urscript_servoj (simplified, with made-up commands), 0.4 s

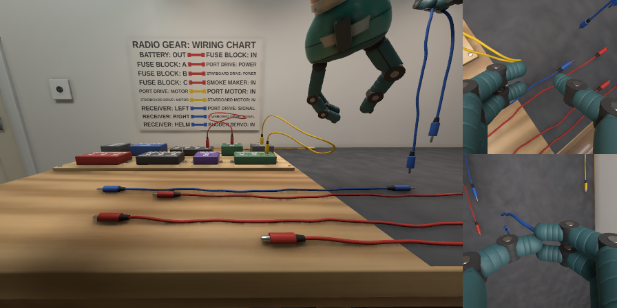R joints 143 98 -84 95 109 -93 35, 515 -362 314, 39 14 -91, 92 -10 38, 0, tips 0 -7 130, 12 3 131, -12 3 131. L joints 125 28 -73 99 -104 67 -19, 462 -199 145, 34 -47 -82, -58 -79 21, 26, tips 0 22 146, 12 -21 147, -12 -21 147. Torso joints 397. Base. Head 0 13. Camera 191 0 125, 98 0 -22, 0 -100 0
right: servoj([2.4954, 1.7073, -1.4632, 1.6571, 1.9062, -1.6153, 0.6165])
right: rq_move(255)
right: set_thumb([0.000, -0.007, 0.130])
right: set_index([0.012, 0.003, 0.131])
right: set_middle([-0.012, 0.003, 0.131])
left: servoj([2.1841, 0.4919, -1.2662, 1.7262, -1.8118, 1.1734, -0.3373])
left: rq_move(202)
left: set_thumb([0.000, 0.022, 0.146])
left: set_index([0.012, -0.021, 0.147])
left: set_middle([-0.012, -0.021, 0.147])
set_torso([0.397])
set_base([0.000, 0.000, 0.0000])
set_head([0.0003, 0.2190])

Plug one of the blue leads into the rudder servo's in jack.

right: servoj([2.4860, 1.6874, -1.4637, 1.6514, 1.9018, -1.6013, 0.6277])
right: set_thumb([0.000, -0.002, 0.127])
right: set_index([0.012, -0.001, 0.129])
right: set_middle([-0.012, 0.000, 0.129])
left: servoj([2.1807, 0.4787, -1.2721, 1.7164, -1.8209, 1.1686, -0.3340])
left: set_thumb([0.000, 0.022, 0.145])
left: set_index([0.012, -0.021, 0.146])
left: set_middle([-0.012, -0.021, 0.146])
